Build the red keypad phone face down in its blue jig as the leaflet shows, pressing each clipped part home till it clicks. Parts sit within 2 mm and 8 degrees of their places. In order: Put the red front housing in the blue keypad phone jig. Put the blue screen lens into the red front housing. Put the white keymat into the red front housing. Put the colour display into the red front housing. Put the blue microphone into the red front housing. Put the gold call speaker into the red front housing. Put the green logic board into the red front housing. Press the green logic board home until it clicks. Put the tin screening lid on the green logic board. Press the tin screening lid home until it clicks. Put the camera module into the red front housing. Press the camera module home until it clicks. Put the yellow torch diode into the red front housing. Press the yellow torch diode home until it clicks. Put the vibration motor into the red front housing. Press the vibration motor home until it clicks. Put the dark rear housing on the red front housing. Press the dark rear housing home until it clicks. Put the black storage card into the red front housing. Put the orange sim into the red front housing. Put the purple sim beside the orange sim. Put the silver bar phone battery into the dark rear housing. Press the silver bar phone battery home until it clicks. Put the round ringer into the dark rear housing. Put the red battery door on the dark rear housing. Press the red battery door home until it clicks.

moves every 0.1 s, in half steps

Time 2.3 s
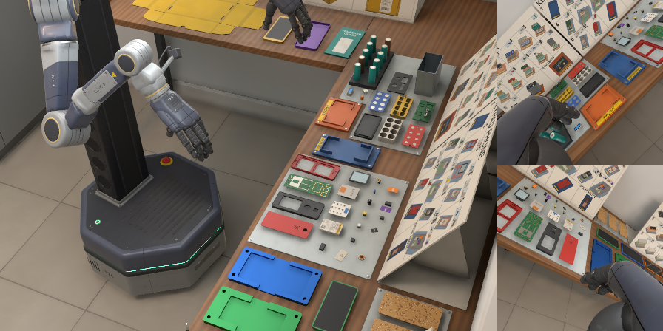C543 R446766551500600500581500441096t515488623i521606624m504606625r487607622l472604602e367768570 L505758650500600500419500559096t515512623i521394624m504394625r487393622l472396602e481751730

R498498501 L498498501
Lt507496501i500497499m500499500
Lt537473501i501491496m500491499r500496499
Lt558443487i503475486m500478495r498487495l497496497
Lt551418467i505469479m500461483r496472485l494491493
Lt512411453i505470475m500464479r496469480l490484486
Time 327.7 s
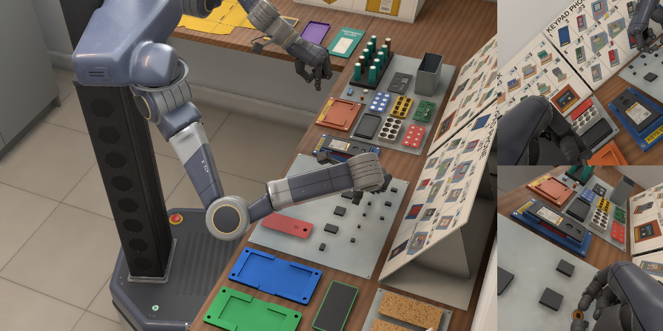C543 R546801537488599507546499589003t518533607i518559608m507544566r490541559l479540553e470771493 L527779615526595485419531550000t521456580i518456623m506456574r490460566l478462559e474748712

R504500606e527510529
R506500606e530508532
R506502606e532504533
R504500606
R504500604
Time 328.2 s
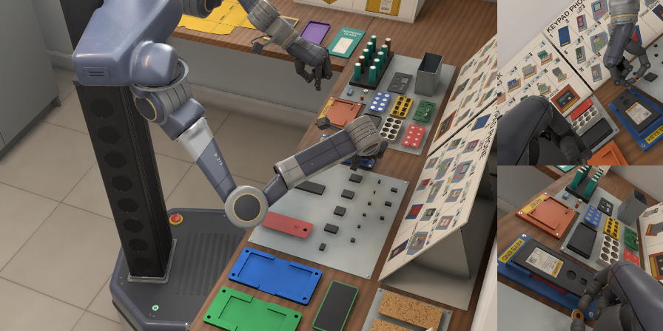C543 R548802566488599507546499589003t518533607i518559608m507544566r490541559l479540553e479772502 L527779615526595484419531550000t521456580i518456623m506456574r490460566l478462559e474748712

R505502589
R504506568
R501506542
R498502518
hold
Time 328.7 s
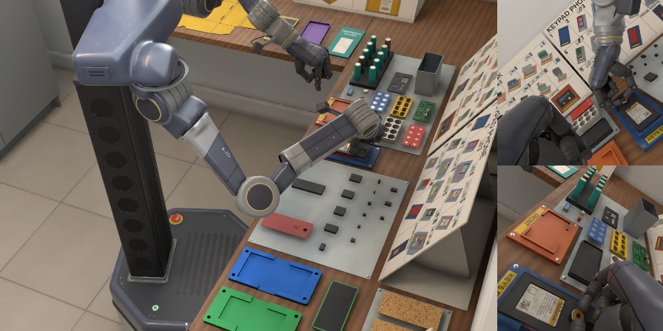C543 R549803579488599507546499589003t518533607i518559608m507544566r490541559l479540553e484772509 L527779615526595484419531550000t521456580i518456623m506456574r490460566l478462559e474748712

hold
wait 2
R499498498
R499498496
hold
hold
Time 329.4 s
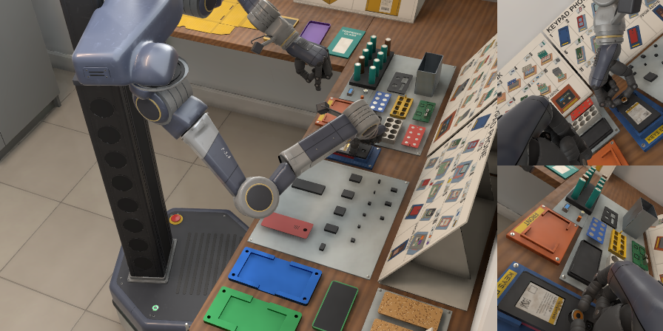C543 R549803579488599507546499589003t518533607i518559608m507544566r490541559l479540553e484772509 L527779615526595484419531550000t521456580i518456623m506456574r490460566l478462559e474748712

R497500499
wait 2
R500504500
R500510500503500501500
R498508501
hold
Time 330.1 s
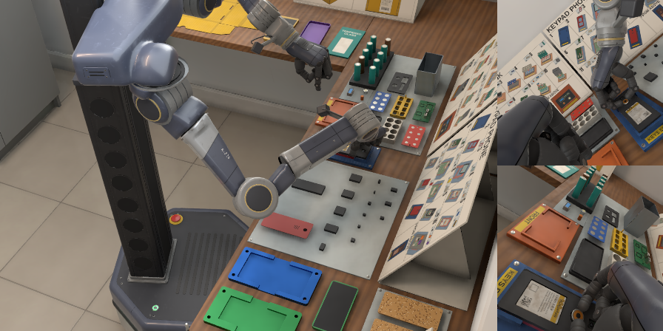C543 R549805579487599508546498589003t518533607i518559608m507544566r490541559l479540553e484773509 L527779615526595484419531550000t521456580i518456623m506456574r490460566l478462559e474748712

hold
R497498497
R496496495
R497498499
R501500502
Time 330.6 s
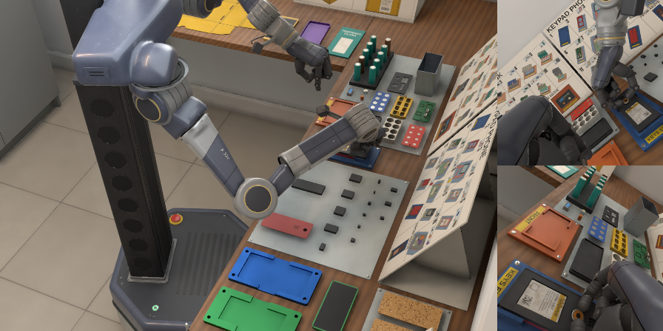C543 R549804579487599508546498589003t518533607i518559608m507544566r490541559l479540553e483773509 L527779615526595484419531550000t521456580i518456623m506456574r490460566l478462559e474748712

hold
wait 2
R496498499
R494496500
R496498499
R500500500
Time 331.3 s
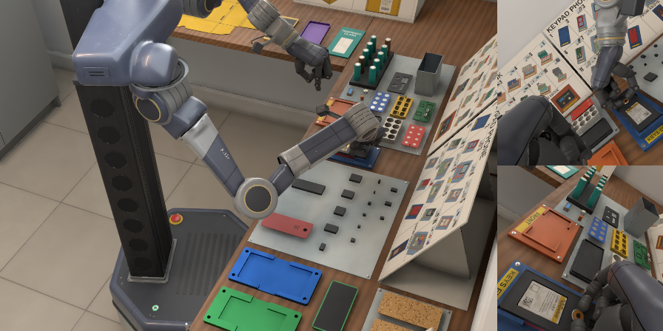C543 R549804579487599508546498589003t518533607i518559608m507544566r490541559l479540553e483773509 L527779615526595484419531550000t521456580i518456623m506456574r490460566l478462559e474748712

hold
R500500500
hold
hold
Ri501497499
Rt500501500i500499500
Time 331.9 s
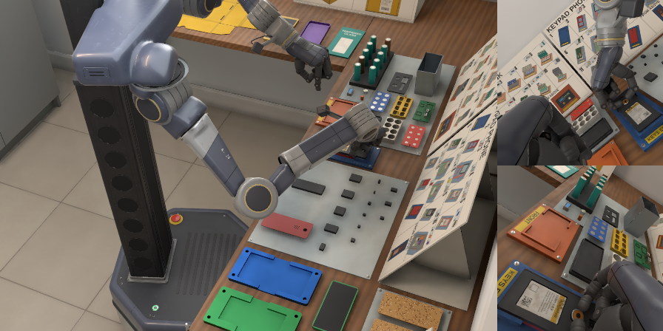C543 R549805579487599508546498589003t518533607i518559608m507544566r490541559l479540553e483773509 L527779615526595484419531550000t521456580i518456623m506456574r490460566l478462559e474748712

Rt500499500i500501500
Rt500497500i499502499
Rt500496500i499504500
Rt500498500i499505500m500500503r500500502l500500502
Rm500500506r500498503l500498503
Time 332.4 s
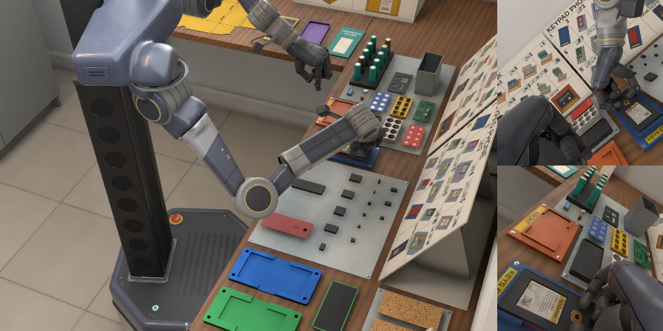C543 R549805579487599508546498589009t518530607i518563608m507544567r491541560l479540554e483773509 L527779615526595484419531550000t521456580i518456623m506456574r490460566l478462559e474748712

Rr500498503
Rm500500505r500499503l501499503
hold
Rr500500502
Rr500500502l500500502
Rm499500501
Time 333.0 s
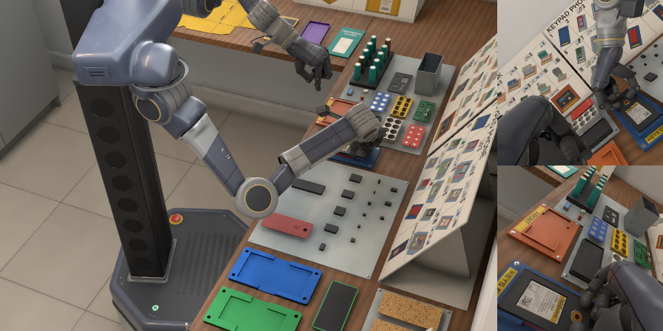C543 R549805579487599508546498589009t518530607i517564608m507544573r491539565l479539559e483773509 L527779615526595484419531550000t521456580i518456623m506456574r490460566l478462559e474748712

R497496497t500496500i500504500e502494493
R490486489t499488501i499512499r499501501
R478476474501500502500t497487501i498513499
R460482450502500506500t498490500
R444492428503498508500i499504500
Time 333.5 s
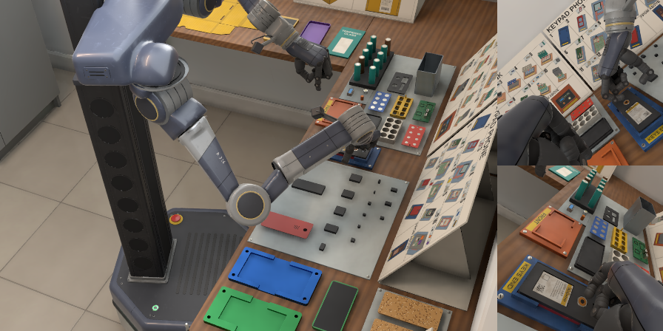C543 R543801571485598509546499589029t515517607i516578607m506544574r490540566l479539560e480774505 L527779615526595484419531550000t521456580i518456623m506456574r490460566l478462559e474748712

R434498417503498508500i500501500
R431498414503498508500e431518464
R431498414503496509500
R433498413503496509500
R433500413501498510500
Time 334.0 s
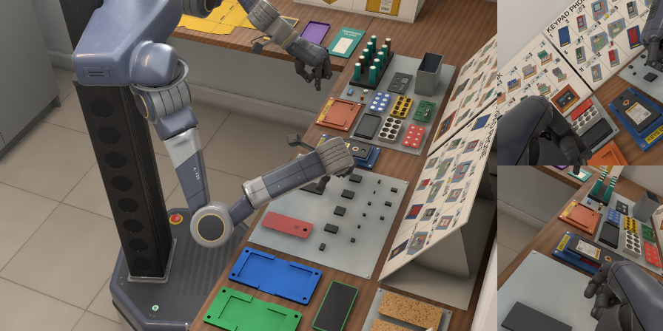C543 R525801548478597512545499589030t516516607i516578607m506544574r490540566l479539560e461780497 L527779615526595484419531550000t521456580i518456623m506456574r490460566l478462559e474748712

R433500413501498508500
R433498413503496508500e441504482
R433498413503496509500e442490471
R436498418501498510500e441470457
R441498425501498508500e442456448
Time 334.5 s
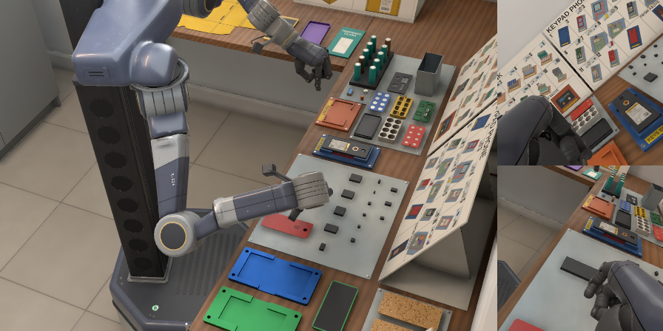C543 R507800525472595514543500590030t516516607i516578607m506544574r490540566l479539560e443779491 L527779615526595484419531550000t521456580i518456623m506456574r490460566l478462559e474748712

R453500442500498506500e455456454
R469500460502498506500e470466468
R485498480e488480483
Re496492495
hold
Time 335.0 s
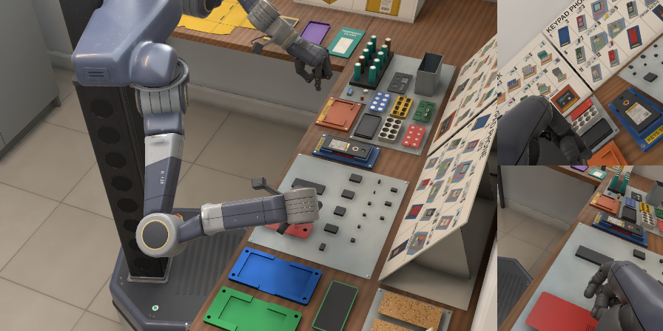C543 R501800518469594514542500591030t516516607i516578607m506544574r490540566l479539560e435772483 L527779614526595485419531550000t521456580i518456623m506456574r490460566l478462559e474748712

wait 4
R499500503
hold
hold
hold
R500512500
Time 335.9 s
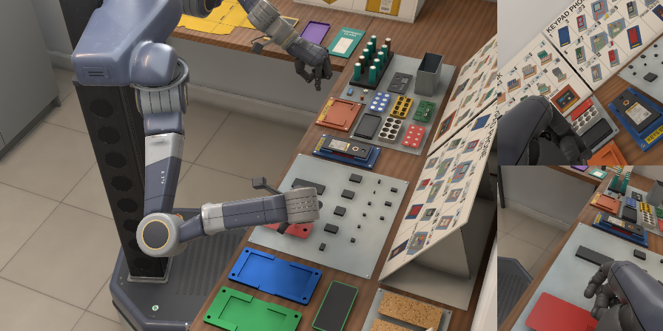C543 R501800518468594514542501591030t516516607i516578607m506544574r490540566l479539560e436772484 L527779615526595484419531550000t521456580i518456623m506456574r490460566l478462559e474748712

R500524500
R500524500
R500520500
R498516501
R498512501
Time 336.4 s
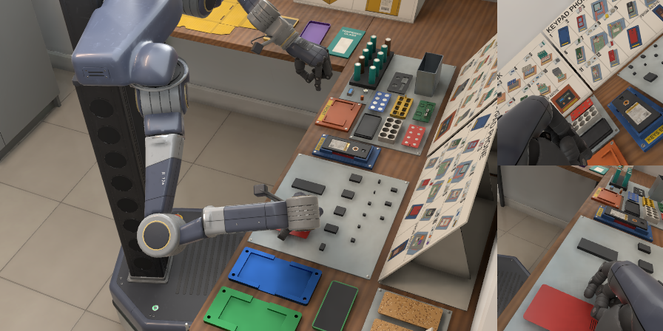C543 R502806518468594514542500591030t516516607i516578607m506544574r490540566l479539560e435774485 L527779615526595485419531550000t521456580i518456623m506456574r490460566l478462559e474748712

R498508501
R498502501
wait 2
Rt501502500i500499500
Rt500503500i500497500m501500498r500500498l500501499
Rm501500500r501500500l500501500
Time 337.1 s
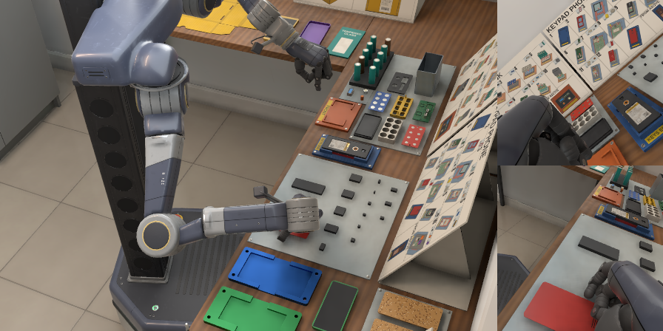C543 R502807518468594514542501591028t516517607i516577608m506544574r490540566l479539559e435774486 L527779615526595484419531550000t521456580i518456623m506456574r490460566l478462559e474748712

hold
Rt500502499i500498499m500500498r500500499l500500499
Rt501503499m500500497r500500497l500500497
hold
Rm500500497r500500497
Ri500497500r500501498l501500498
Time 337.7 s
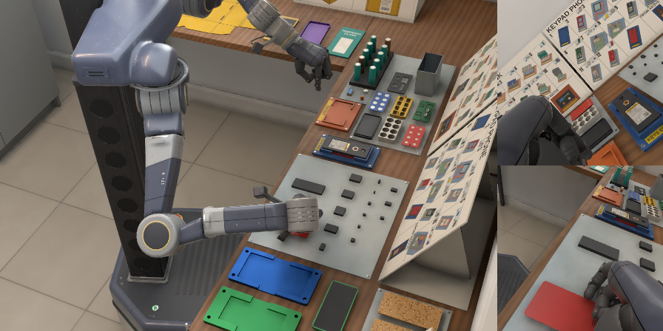C543 R502807518468594514542501591027t516518607i516576607m507544571r490540563l478540557e435774486 L527779615526595484419531550000t521456580i518456623m506456574r490460566l478462559e474748712

Rm500500498
hold
R498494501
R500486500
R501474504
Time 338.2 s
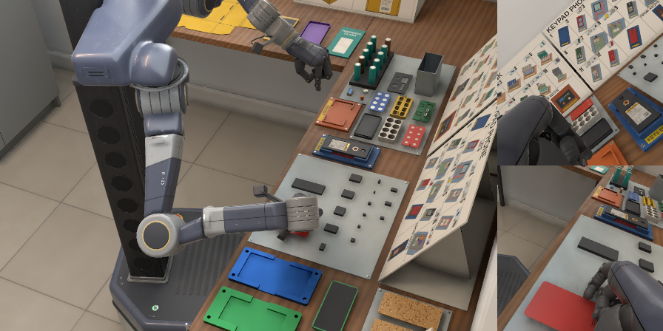C543 R502806518469594514542500591026t517518607i516576608m507544569r491541561l479540555e435774485 L527779615526595484419531550000t521456580i518456623m506456574r490460566l478462559e474748712

R503462509
R516466528e523488488
R534480556499500498500e542492494
R548494579e559500505
R555498589e567502511
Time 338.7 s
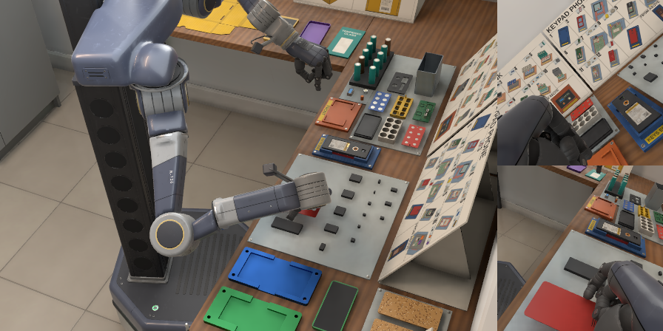C543 R509800529469594513542501591026t517518607i516576608m507544569r491541561l479540555e444772484 L527779614526595485419531550000t521456580i518456623m506456574r490460566l478462559e474748712

R556500591499502498500e573500515
R556500591e574496519
R558500590e575494523
R558500590t499502500i501497499r499500499e577490529
R556502591499500496500e577488533
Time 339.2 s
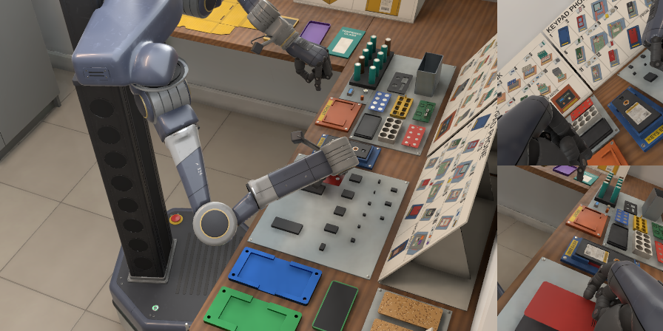C543 R525800554469594513542501591026t516518607i516576608m507544569r490541561l479540555e465770490 L527779615526595485419531550000t521456580i518456623m506456574r490460566l478462559e474748712

R558502590e576486538
R557500588e574486545
R555500587501502496500e571482548
R547504575
R535510554
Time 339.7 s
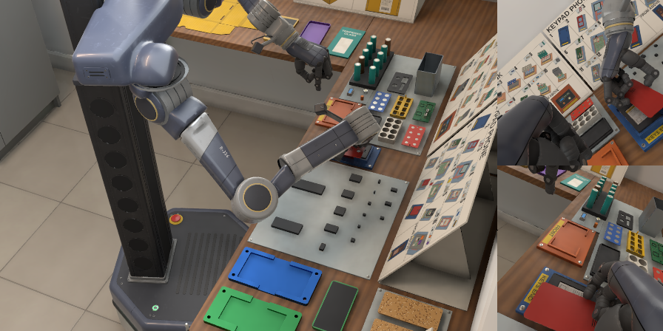C543 R540801577471595512542501591027t516518607i517576608m507544569r490541561l479540555e485766501 L527779615526595484419531550000t521456580i518456623m506456574r490460566l478462559e474748712

R521512531
R508506512
hold
hold
hold
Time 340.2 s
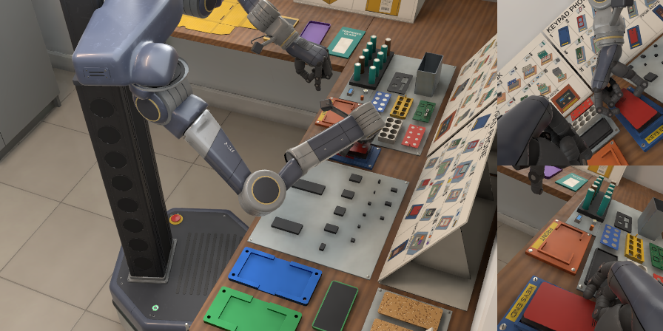C543 R543802582472595513543501590027t516518607i517576608m507544569r490541561l479540555e488765505 L527779615526595484419531550000t521456580i518456623m506456574r490460566l478462559e474748712

hold
hold
R497498497
hold
hold
hold
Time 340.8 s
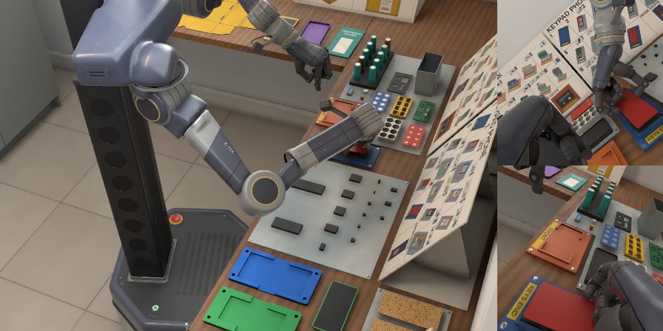C543 R543802581472595513543501590027t516518607i517576608m507544569r490541561l479540555e487766505 L527779615526595484419531550000t521456580i518456623m506456574r490460566l478462559e474748712

R499506498501502502500
R499510498502504506500
R500508500
R498502501
hold
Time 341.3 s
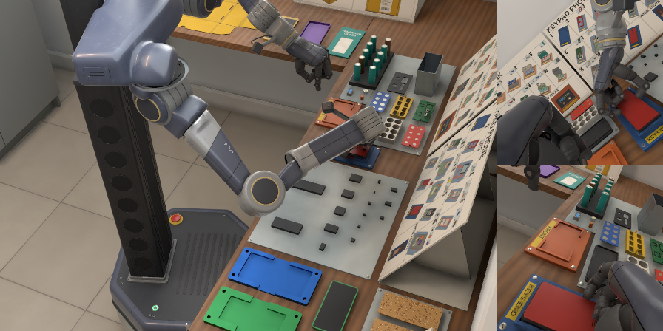C543 R543804581470594514544501590027t516518607i517576608m507544569r490541561l479540555e487766505 L527779615526595484419531550000t521456580i518456623m506456574r490460566l478462559e474748712

hold
Rt501502499i500498499
Rt500501500i500499500
Rt500499500i500501500
Rt499498501i500502500
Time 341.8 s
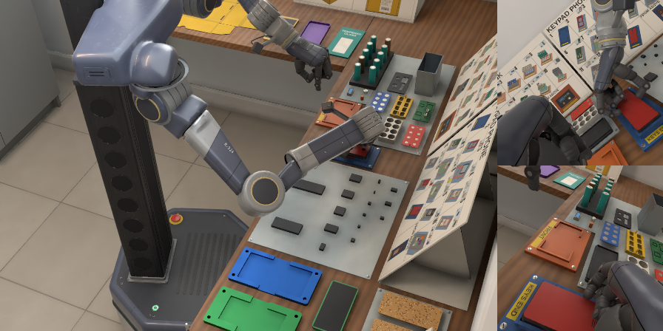C543 R543804581470594514544501590027t516518607i517576608m507544569r490541561l479540555e487766505 L527779615526595484419531550000t521456580i518456623m506456574r490460566l478462559e474748712

hold
Rt500498500m500500502r500500502l500500502
Rm500500504r500499503
Rm500500504
Rm500500503r500500502l500500502
Ri499500500r500500502
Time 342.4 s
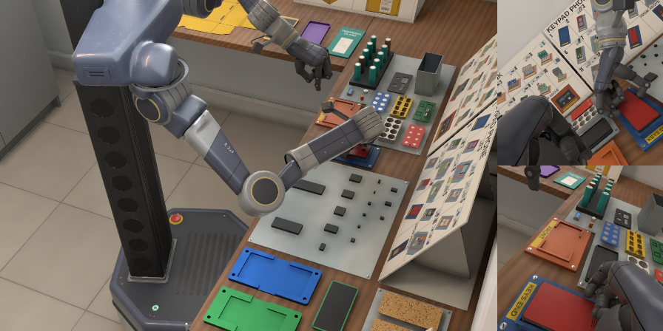C543 R543804581470594514544501590030t516515607i516578608m507543573r490540564l478540558e487766505 L527779615526595484419531550000t521456580i518456623m506456574r490460566l478462559e474748712

Rm500500501r500500502l500500502
R499496498r500500502
R497480499
R494464496
R482462483499502496500
R464466468498506494500m500500501
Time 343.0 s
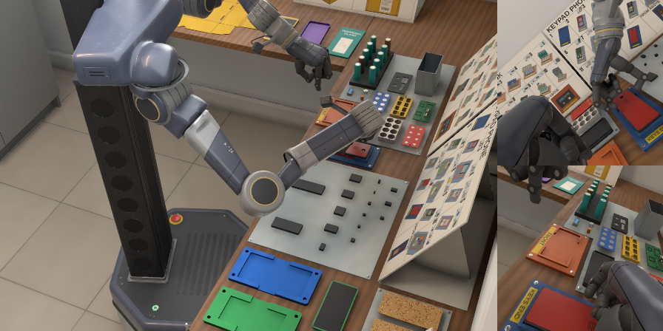C543 R542798580471595514545501589030t516515607i516578608m507543574r490540566l478540559e486765503 L527779615526595484419531550000t521456580i518456623m506456574r490460566l478462559e474748712

R445468451497508491500e447506448
R433470438494508489500e432508443
R427472434494508489500e423512448
R428474436494510489500
R431474439494510489500
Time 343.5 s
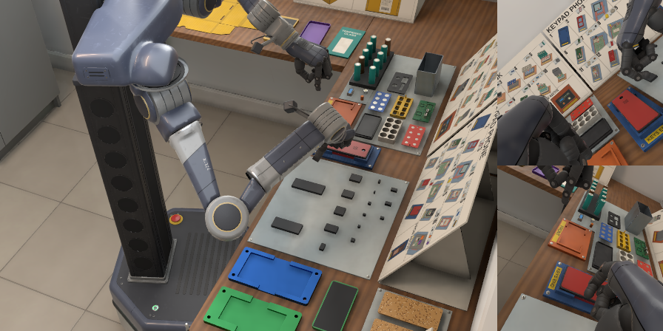C543 R525790564482598512553499585030t516515607i516578608m507543575r490540566l478540559e467769489 L527779615526595484419531550000t521456580i518456623m506456574r490460566l478462559e474748712

R436476443492508490500 L499500498
R451482455494504494500 L506506485497500497500
R464488470497502497500 L513514468495500491500
R482494483499502498500 L523522448490498484500
L530530433489498480500e519584443
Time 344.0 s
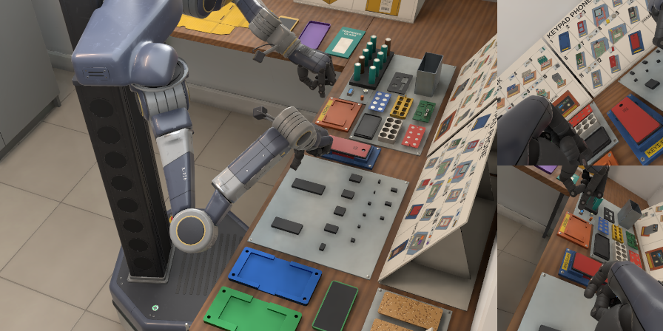C543 R514786553489599509557499582030t516515607i516578608m507543575r490540566l478540559e452771485 L530782608532593481421538548000t521456580i518456623m506456574r490460566l478462559e476758707

L535534423486498477500e511588433
L536534420485498475500e498590427
L531534424485498475500e488584426
L528532432489498479500
L519530451490498484500
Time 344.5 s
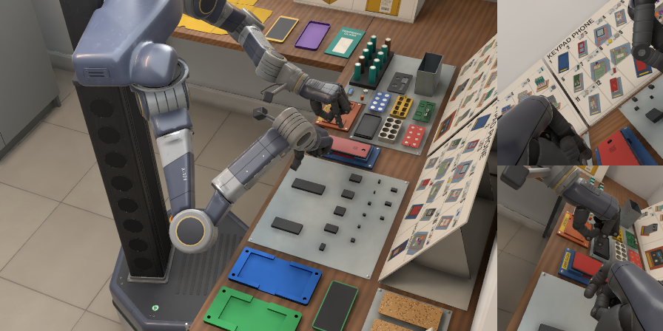C543 R514786553489599509557499582030t516515607i516578608m507543575r490540566l478540559e452771485 L540791587550581471430558541000t521456580i518456623m506456574r490460566l478462559e476779688

R498498501 L513530470
L506532487496500495500
L503532495
L499520498
L500506500
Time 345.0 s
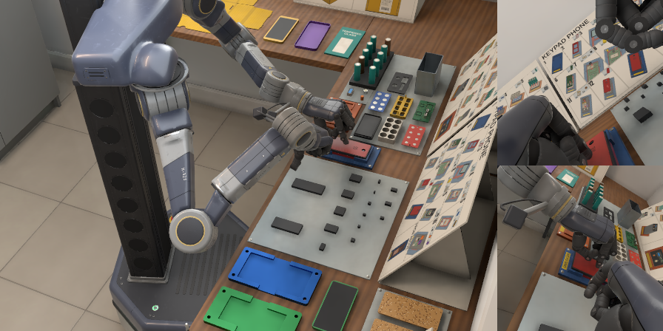C543 R514786553489599509557499582030t516515607i516578608m507543575r490540566l478540559e452771485 L542799582554578469432562539000t521456580i518456623m506456574r490460566l478462559e471786683

hold
hold
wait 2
R499498503
L499496503
hold
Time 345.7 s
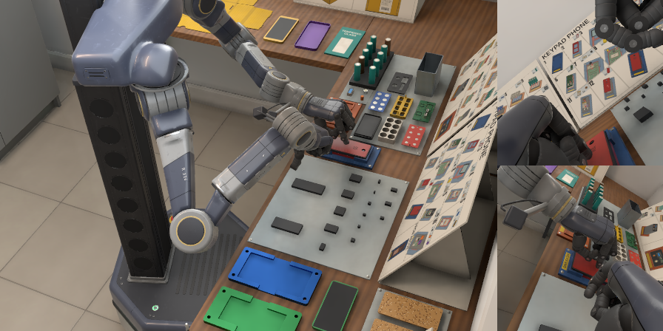C543 R514786553489599509557499582030t516515607i516578608m507543575r490540566l478540559e452771485 L543798582554578469432562539000t521456580i518456623m506456574r490460566l478462559e471785683

hold
hold
L495488504
L492478507
L493490504499500498500
L494508502
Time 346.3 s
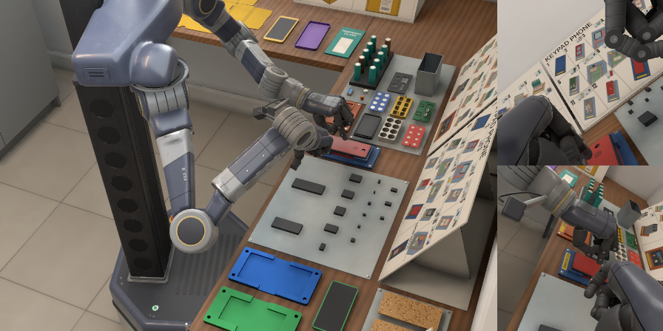C543 R514786553489599509557499582030t516515607i516578608m507543575r490540566l478540559e452771485 L542796583554578469433563539000t521456580i518456623m506456574r490460566l478462559e471785684

L497520499
L499522498
L499514498
hold
hold
hold
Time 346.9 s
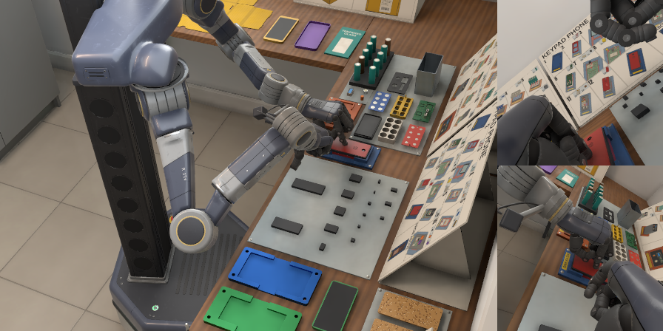C543 R514786553489599509557499582030t516515607i516578608m507543575r490540566l478540559e452771485 L542800583555578469433563539000t521456580i518456623m506456574r490460566l478462559e469786683

L498504501
L498510501
L498514501
L498516501
L500520500i500499501
